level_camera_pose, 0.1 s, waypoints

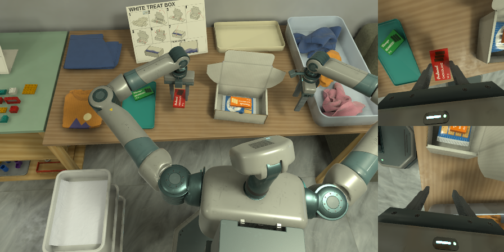R 521 1095 825, 0 100 0, 12 0 99, 76. L -31 1098 848, 0 100 0, 100 0 -7, 54. Base. Camera 1981, 1 85 53, 100 -1 0
R630774456500600500512500599076 L492774462500600500600500493054 B500500500

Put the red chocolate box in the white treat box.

L511774464500600500600500497050
